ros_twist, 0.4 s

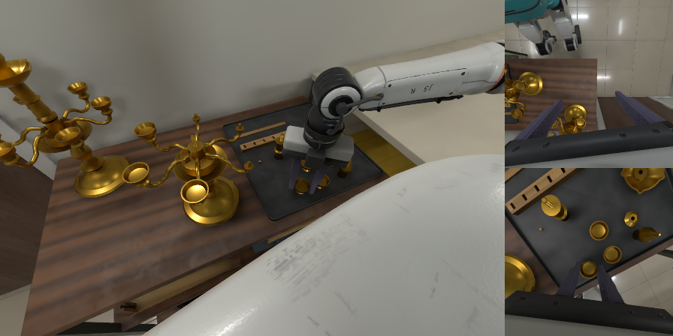R 309 -300 43, 0 1 -100, -74 -67 -1, 40. L 450 260 324, 0 0 -100, 0 100 0, 128. Base. Head -32 52. Camera 134 -40 476, 53 -33 -78, -53 -85 0

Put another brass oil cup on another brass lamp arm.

right_twist: {linear: {x: 0.027, y: 0.020, z: 0.177}, angular: {x: -0.01, y: 0.00, z: 0.06}}
right_gripper: {position: 0.030}
left_twist: {linear: {x: 0.000, y: 0.000, z: 0.000}, angular: {x: 0.00, y: 0.00, z: 0.00}}
left_gripper: {position: 0.128}
cmd_vel: {linear: {x: 0.000, y: 0.000}, angular: {z: 0.000}}
head: {pan: 0.00, tilt: 0.00}
